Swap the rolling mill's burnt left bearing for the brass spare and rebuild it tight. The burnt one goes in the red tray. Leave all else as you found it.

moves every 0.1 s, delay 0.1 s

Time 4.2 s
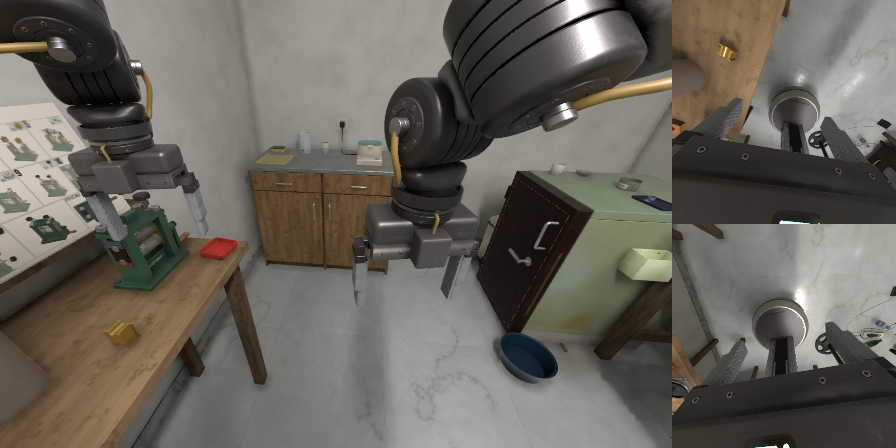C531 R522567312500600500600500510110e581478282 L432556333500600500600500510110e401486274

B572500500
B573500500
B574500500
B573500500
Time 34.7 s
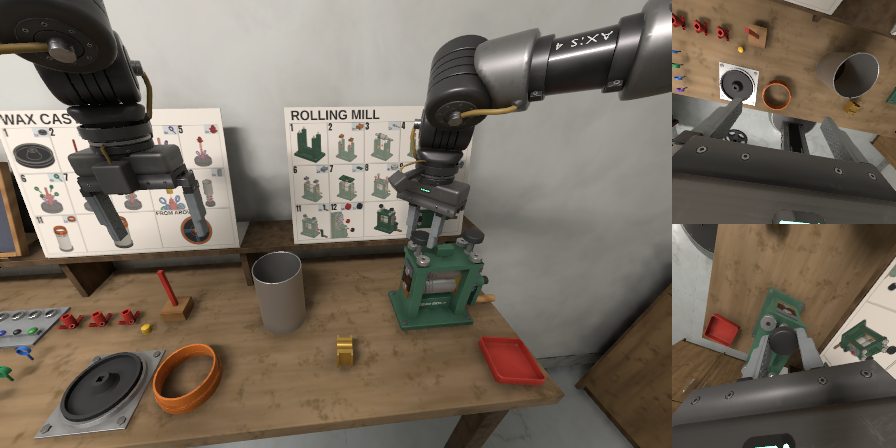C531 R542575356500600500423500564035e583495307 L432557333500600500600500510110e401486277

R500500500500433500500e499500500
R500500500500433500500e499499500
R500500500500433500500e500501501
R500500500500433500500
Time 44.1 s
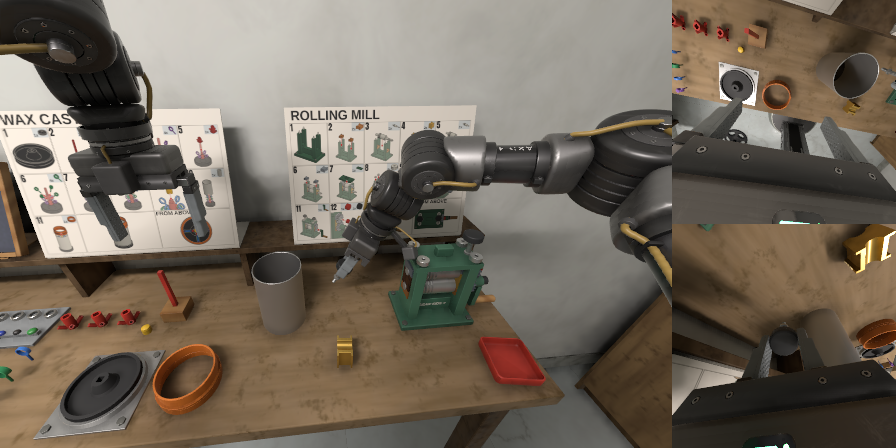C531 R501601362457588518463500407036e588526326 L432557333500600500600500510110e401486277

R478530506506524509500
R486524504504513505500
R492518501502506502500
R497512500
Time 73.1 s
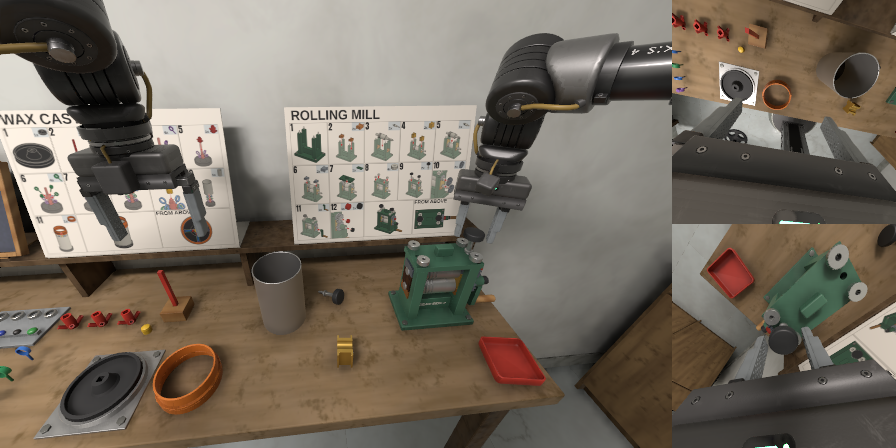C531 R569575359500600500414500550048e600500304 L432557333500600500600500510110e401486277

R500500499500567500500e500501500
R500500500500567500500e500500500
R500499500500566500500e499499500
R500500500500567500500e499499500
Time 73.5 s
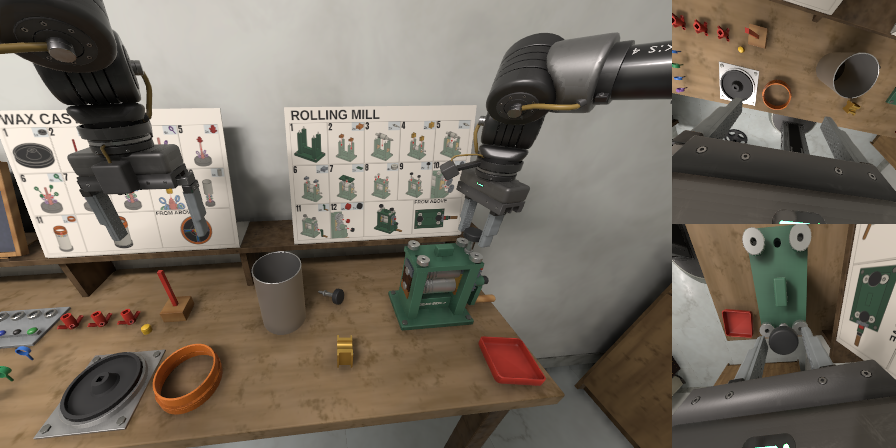C531 R569575359500600500497500600048e600500304 L432557333500600500600500510110e401486277

R500500500500566500500e499499500
R500500500500567500500
R500500500500563500478e500500500
R500500500500543500500
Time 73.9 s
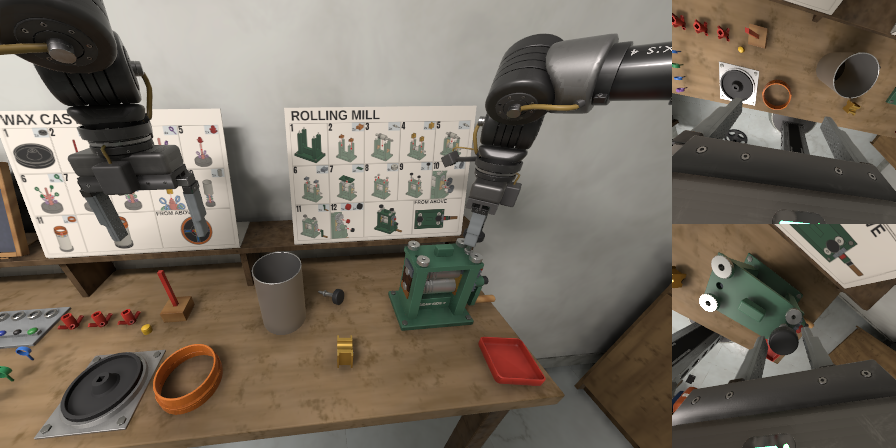C531 R569575359500600500568500573048e600500304 L432557333500600500600500510110e401486277

hold
hold
R500499500500496500500
R500499500500475500500
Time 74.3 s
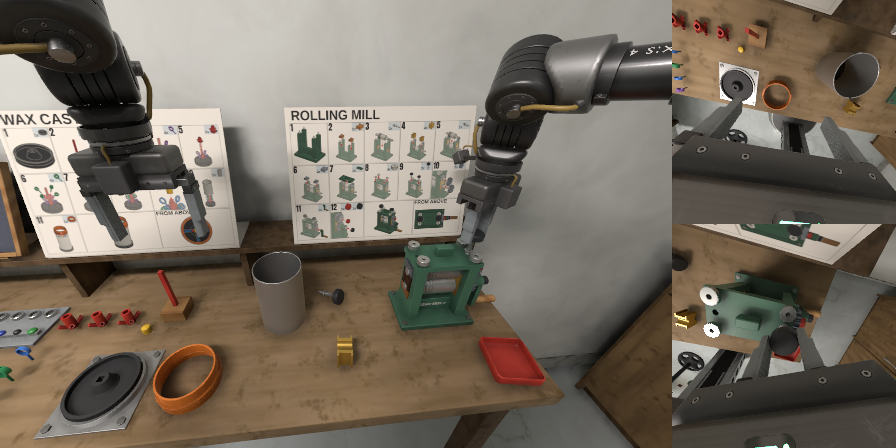C531 R569575359500600500585500553036e600500304 L432557333500600500600500510110e401486277

R500499500500451500500e495491494
R500499500500437500500
R501499500500434500500e496494495
R501499500500434500500
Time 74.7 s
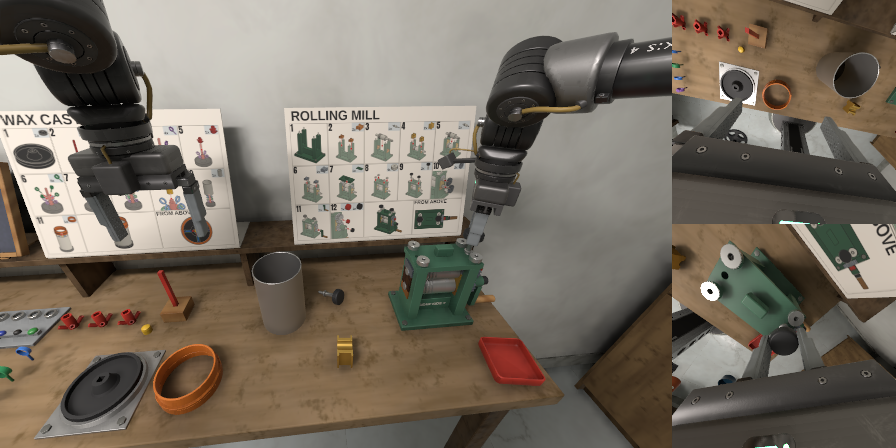C531 R569575359500600500537500593036e599497303 L432557333500600500600500510110e401486277

R501499500500433500500e500500499
R501499500500432500500
R501499500500433500500e501501502
R501499500500433500500
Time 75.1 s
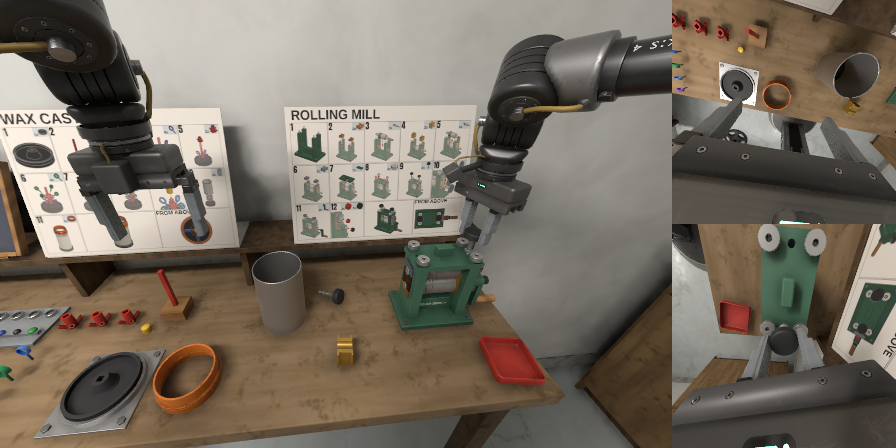C531 R569575359500600500450500587036e598497302 L432556333500600500600500510110e401486277

R501499501500433500500e500501501
R500499501500433500500
R500499501500434500500e500501501
R500499501500433500500
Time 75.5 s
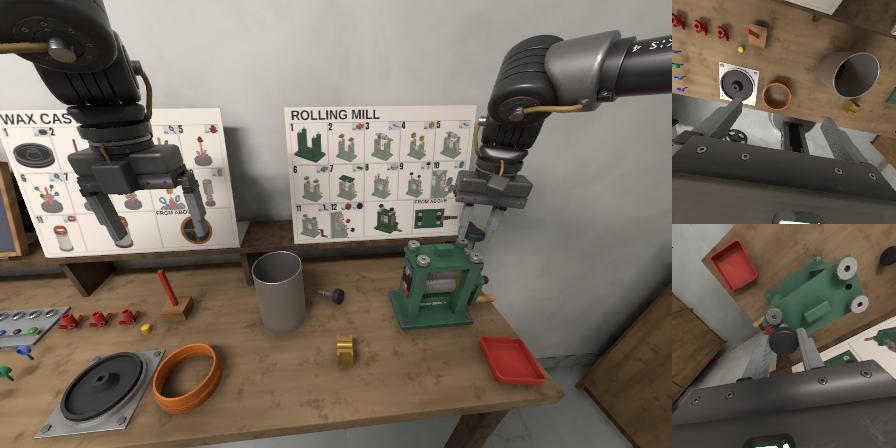C531 R569575359500600500400500504036e598496302 L432556333500600500600500510110e401486277

R500499501500433500500e501501501
R500499501500433500500e500501501
R499499501500433500500e500501501
R499499501500432500500e499500500
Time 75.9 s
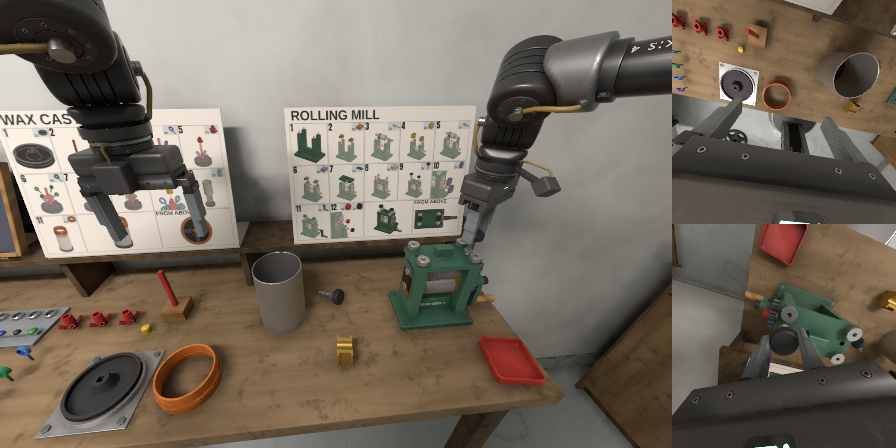C531 R569575359500600500426500432036e598497302 L432557333500600500600500510110e401486277

R499499501500432500500
R499499501500433500500e499499499 L499500500
R499499501500433500500e500500500
R499498501500433500500
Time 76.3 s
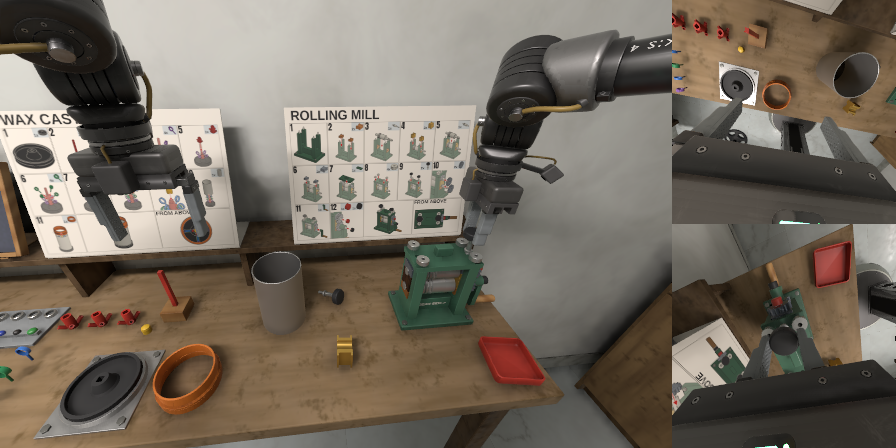C531 R569575359500600500508500400036e598496302 L432557333500600500600500510110e401486277

R499497500500437500500
R499497500500458500500
R499497500500481500500
R500499500 L501500500
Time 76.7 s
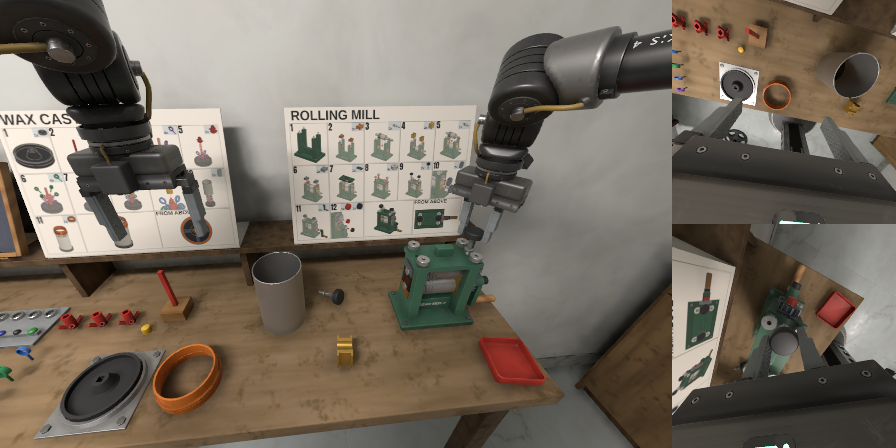C531 R569574359500600500570500429036e597495301 L432557333500600500600500510110e401486277

L501500500
hold
R500494499
R499485499
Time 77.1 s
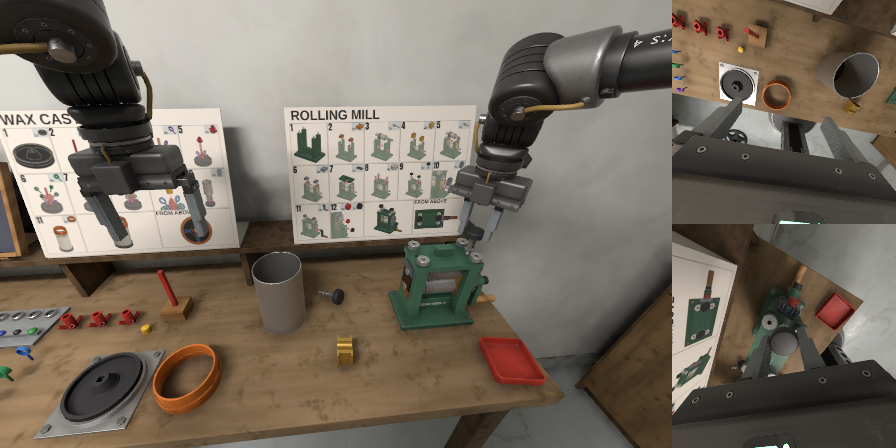C531 R569574359500600500571500430036e596494300 L432557333500600500600500510110e401486277

R497474500499505501500
R493466499497513503500
R482467500496526506500
R468474500495540509500
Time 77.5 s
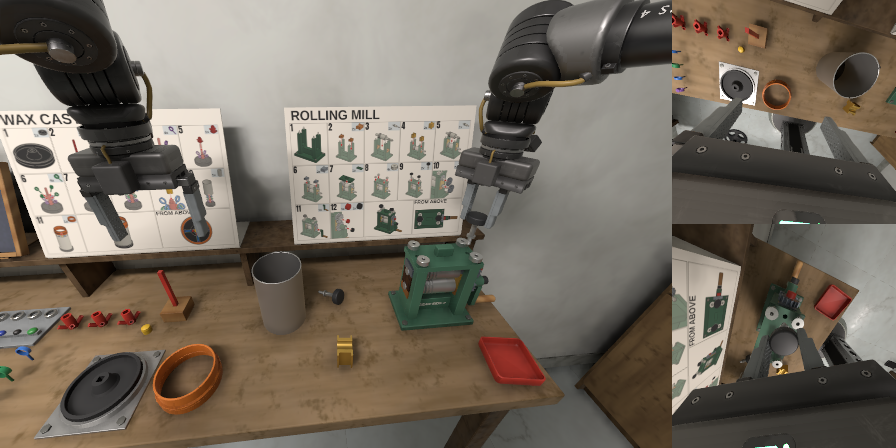C531 R567564359497600498563500422036e593491299 L432557333500600500600500510110e401486277

R458488501495549512500
R453500502496552514500
R454509503499552515500
R455514504502551515500
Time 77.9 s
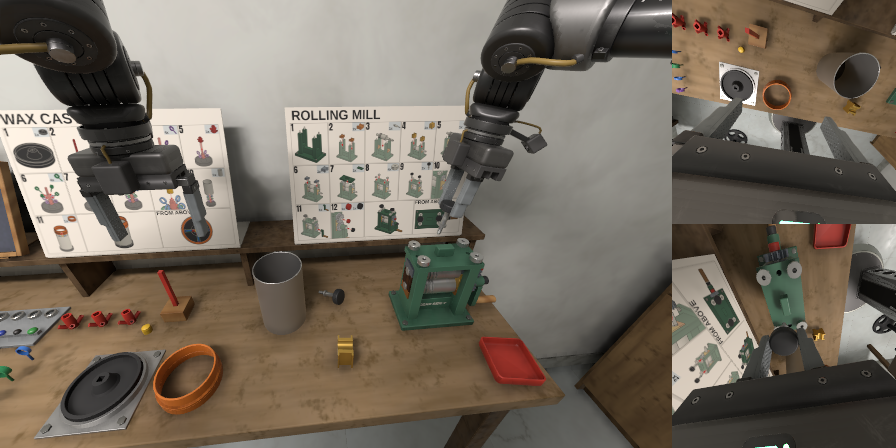C531 R549561359479598502494500400036e597498304 L432557333500600500600500510110e401486277

R457517505505551514500
R459521506507552513500e518524510
R461525507509553513500e503516512
R465530507512554511500e485508515
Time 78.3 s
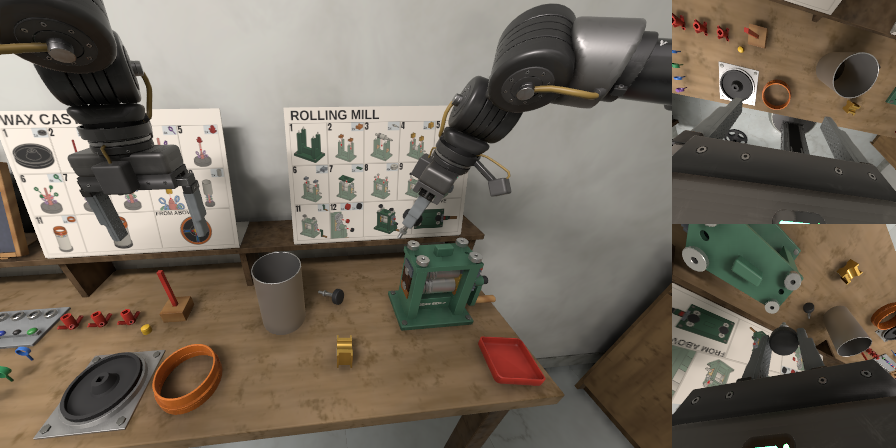C531 R535567361472593524438501422036e604506307 L432557333500600500600500510110e400486277

R471534506514554509500e464502520
R477537504513546506500e450500522
R481537503511535504500e444497519
R484544502506521502500e449501517
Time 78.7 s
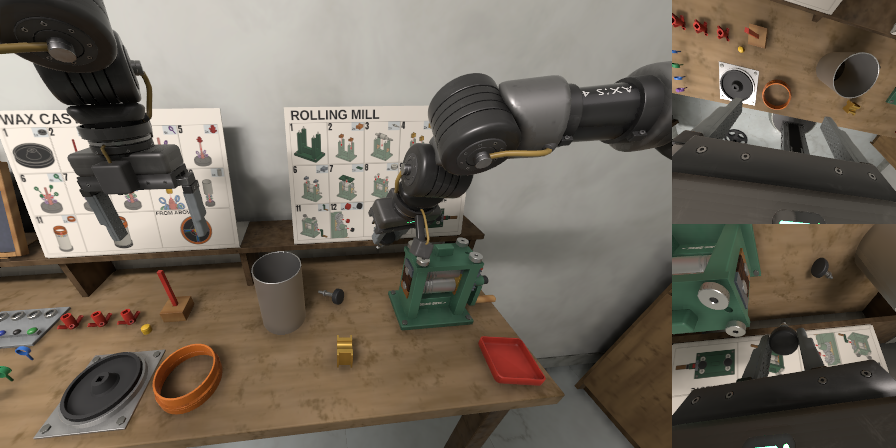C531 R525580364488584552403500477036e593508314 L432556333500600500600500510110e401486277

R485553501503510501500e459514520
R489559500e472528523
R492559499e480535523
R496548500
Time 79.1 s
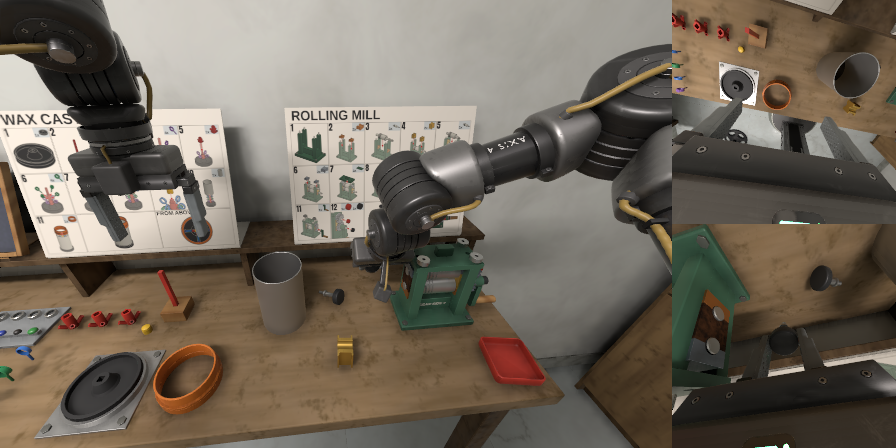C531 R519601364495582557400500491036e576513322 L432557333500600500600500510110e401486277

R498534499e494528514
R500521499e499521510
R500513499
R500510496
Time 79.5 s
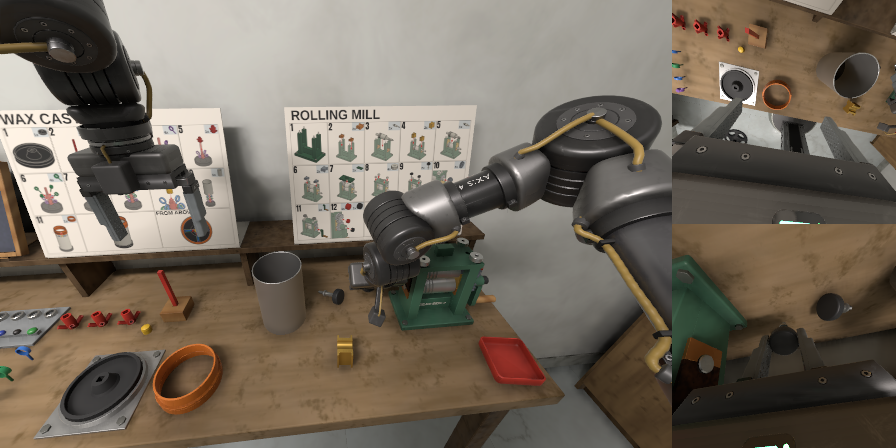C531 R518614364494582557400500490036e573524328 L432557333500600500600500510110e401486277

R501512490
R501513487
R502516487
R502515491
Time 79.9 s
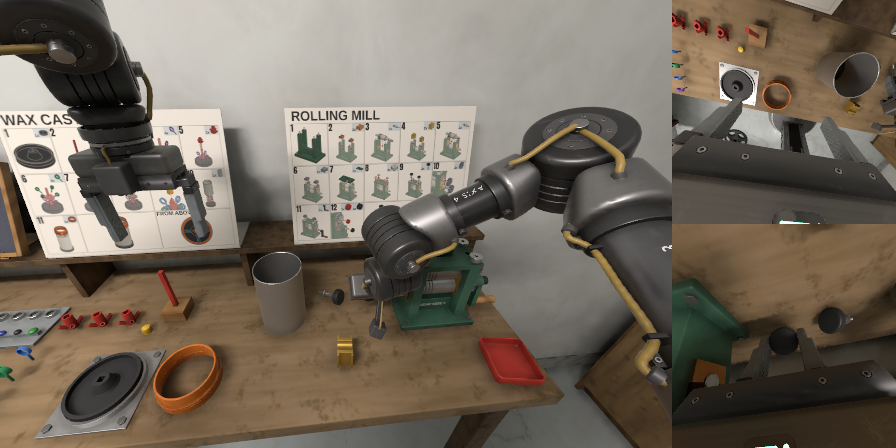C531 R519618361494581558400500490036e572527330 L432557333500600500600500510110e401486277

R502515493
R501512496
R501509497499500499512
R501506499
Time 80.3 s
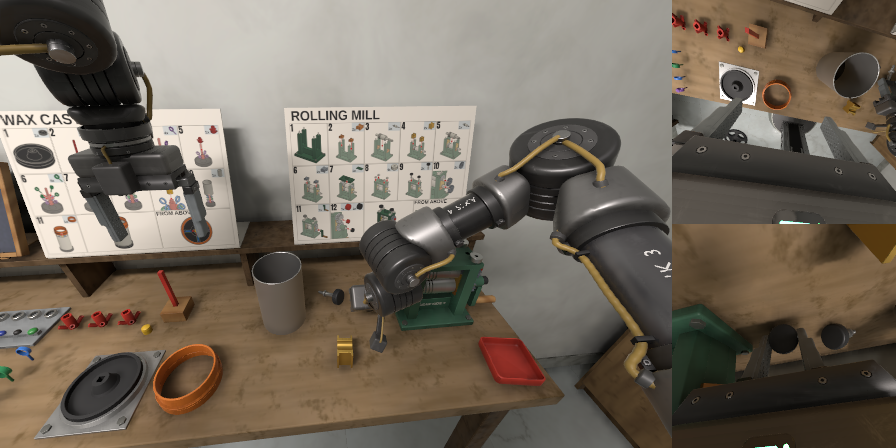C531 R519623358494581558401500490036e570530331 L432557333500600500600500510110e401486277

hold
R500502500
hold
hold
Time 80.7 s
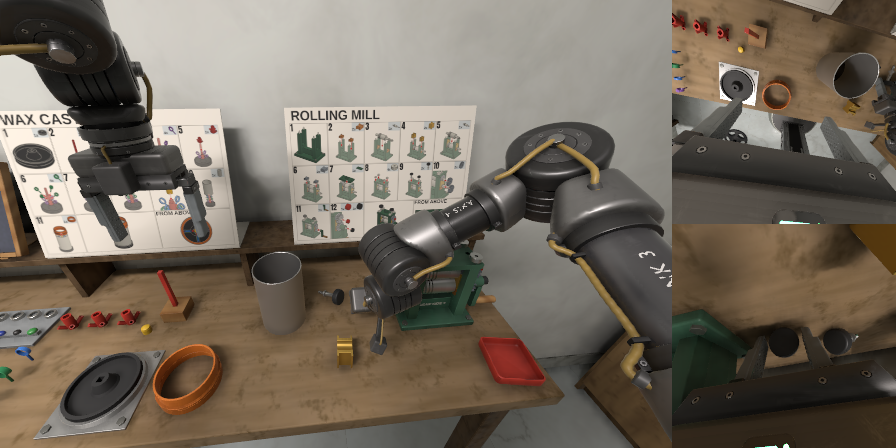C531 R519624358495582557400500490048e570531331 L432557333500600500600500510110e401486277

hold
hold
R500496500
R500491500
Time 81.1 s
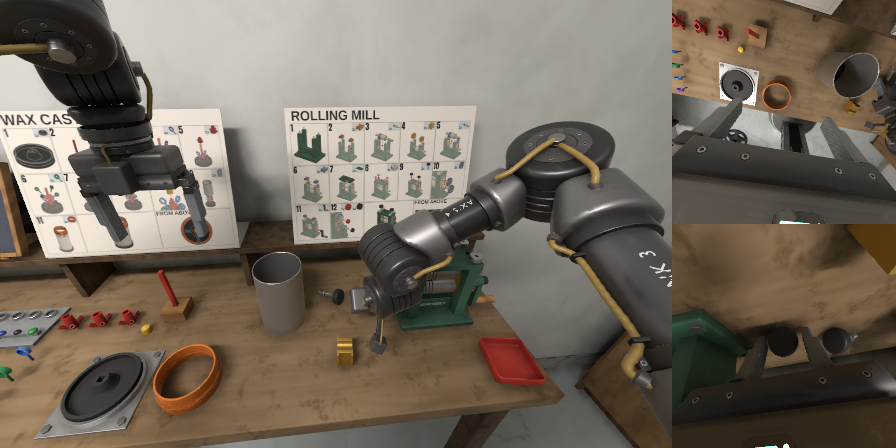C531 R519624358495582557400500490048e570531331 L432557333500600500600500510110e401486277

R500483500
R501476499500502500486
R502470499498511500500e490470488
R504468499496523500500e474458482
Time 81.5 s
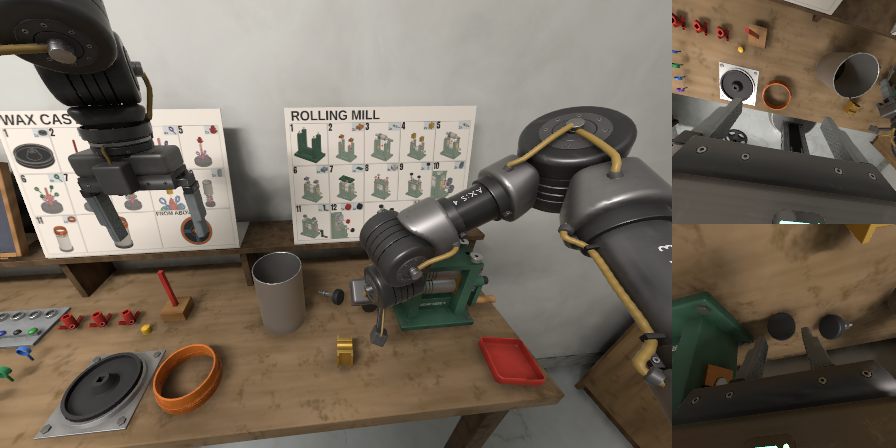C531 R519617358495582557400500492047e571526330 L432557333500600500600500510110e401486277

R505467498492539501500e458453476
R507467496490552502500e452455472
R507466494490560505500e458466475
R507466493491562507500e468475478
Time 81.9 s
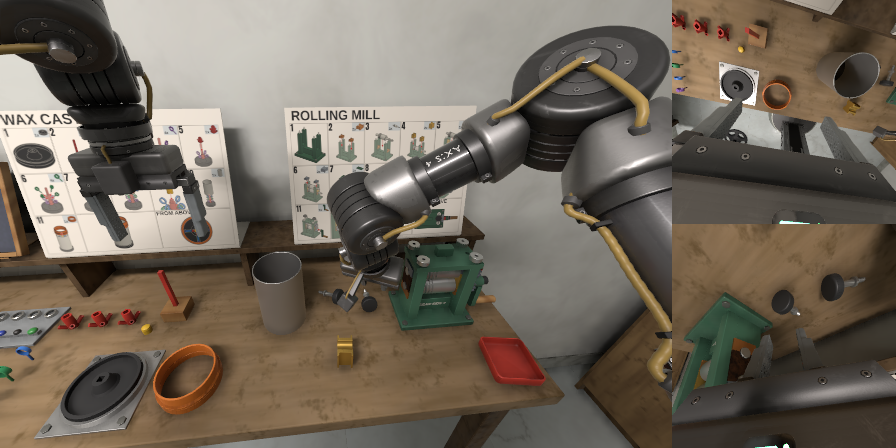C531 R522604357521588543411500545034e558510321 L432557333500600500600500510110e401486277

R507466492492563509500e479482483
R506467492493561510500e489487488
R506467493496562511500e500489491
R506468493499561512500e511489493
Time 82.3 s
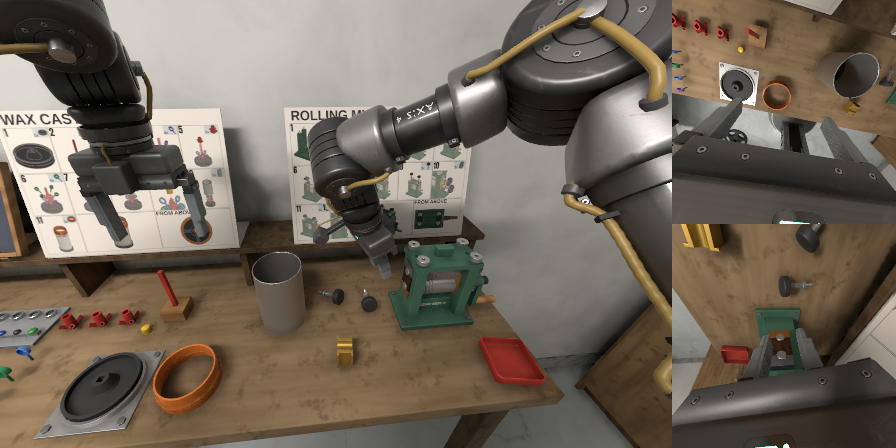C531 R524591354532594510473499596034e549502314 L432557333500600500600500510110e401486277

R509469494501562512500e524488493
R513471494503562512500e537488494
R519477495506561510500e551492495
R524483495508561509500e564498497
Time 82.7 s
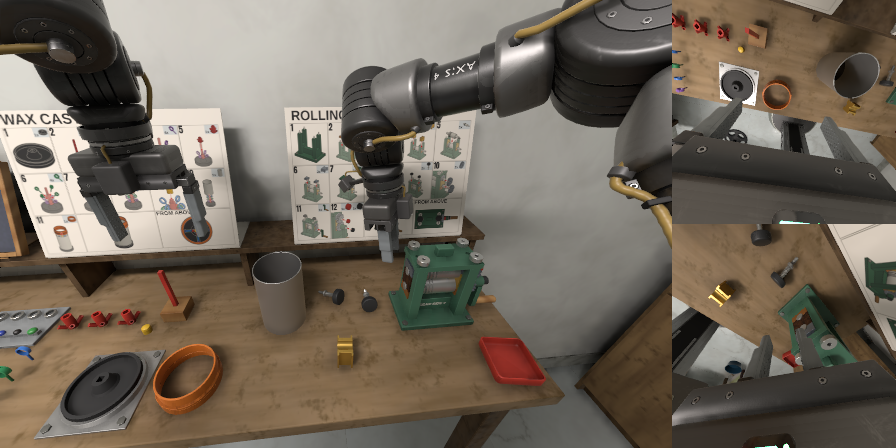C531 R528579352516598491554499584034e557497311 L432557333500600500600500510110e401486277

R528492495509559507500e567505498
R530498496509556505500e564509497
R526506497507543503500e549511497
R520512498505528502500
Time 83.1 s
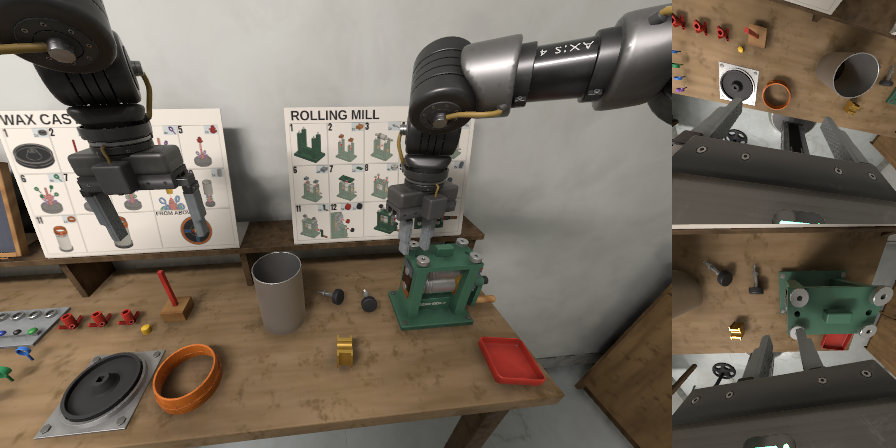C531 R539577350501600498598500517034e585499310 L432557333500600500600500510110e400486277

R511516498503514500500
R504517499501505500500
R500513500
R500508500500499500478
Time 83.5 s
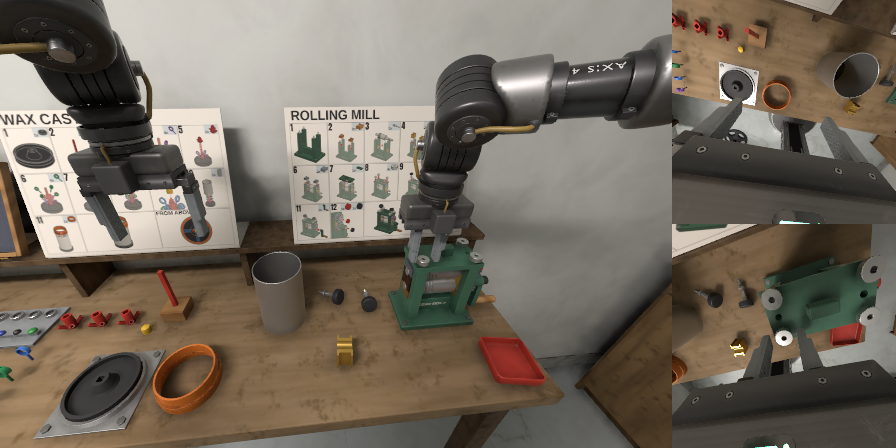C531 R542582350500600500600500505034e591502311 L432557333500600500600500510110e401486277

R500504499
hold
R500500500
hold
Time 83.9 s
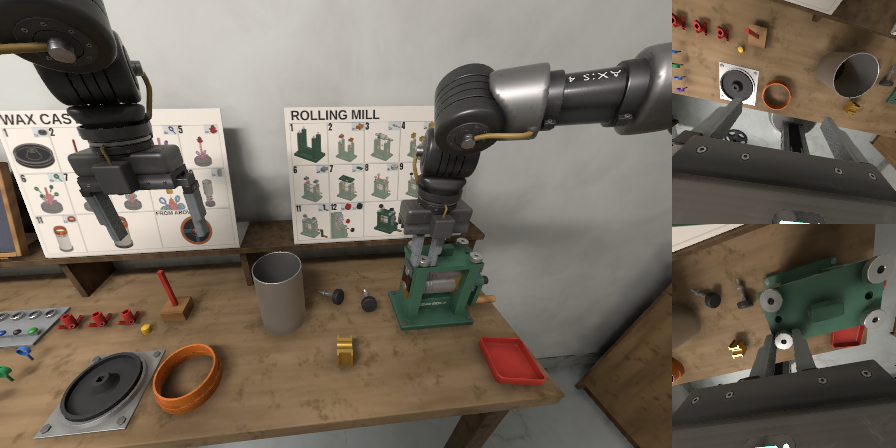C531 R542584349500600500600500506023e591503312 L432557333500600500600500510110e401486277

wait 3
R499500501500475500500
R500500501499450500500e496493495
R500500501499435500500
R500500501500433500500
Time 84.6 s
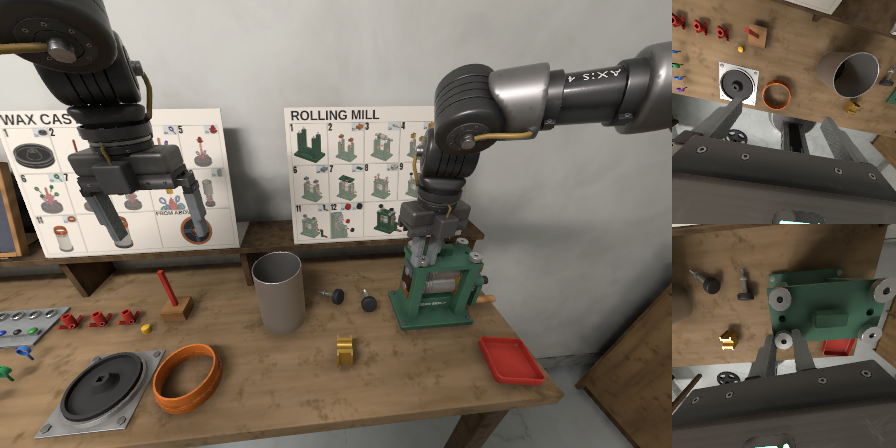C531 R542584350500600500594500535022e591503311 L432556333500600500600500510110e401486277

R499500500500433500500e495490494
R499500500500433500500
R499500500500433500500e498496498
R499500500500433500500
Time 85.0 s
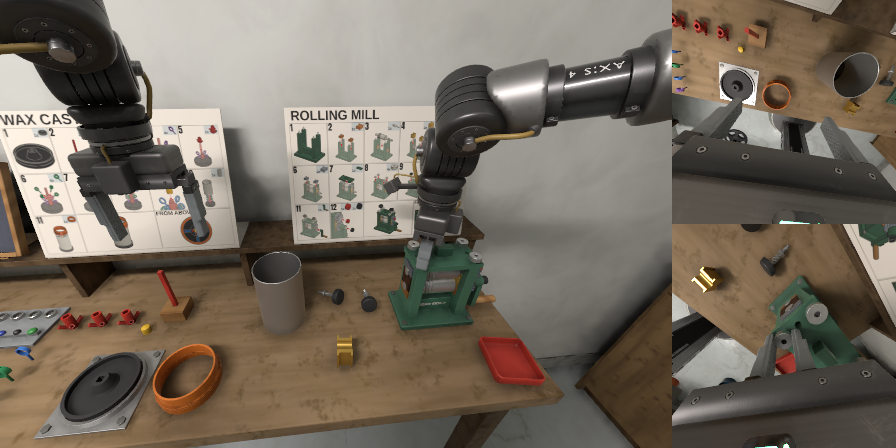C531 R542584350500600500531500595022e589499309 L432557333500600500600500510110e401486277

R499500500500433500500e499500500
R499500500500433500500e499501500
R499500500500433500500 L499500500
R499500500500433500500e500501501
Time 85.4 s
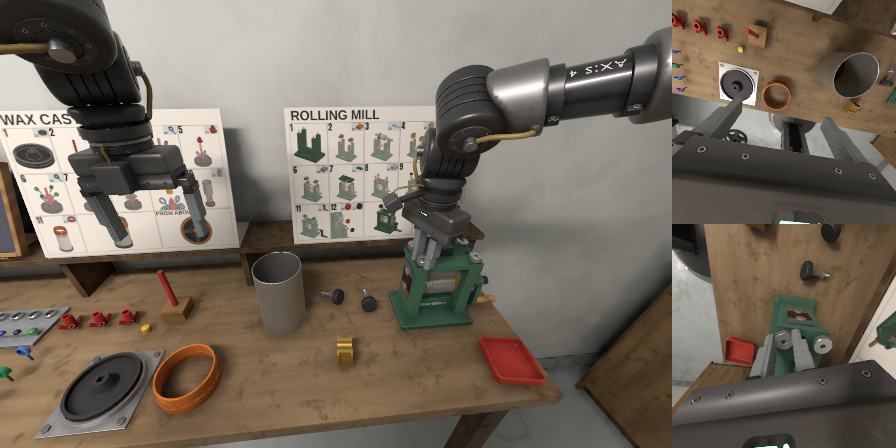C531 R542584350500600500436500577022e589499308 L432556333500600500600500510110e401486277

R500500500500433500500 L500500500
R500500500500433500500e499499500
R500500500500433499500e500501501
R500500500500433499500
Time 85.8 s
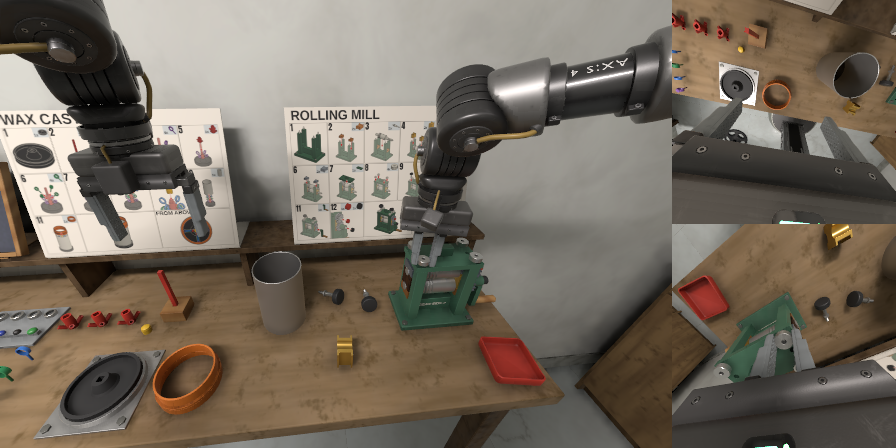C531 R542584350500600500400500509022e589498308 L432557333500600500600500510110e401486277

R500500500500433500500e500502502
R500500500500432500500
R500500500500432499500e499500501
R500500500500433499500e499501501
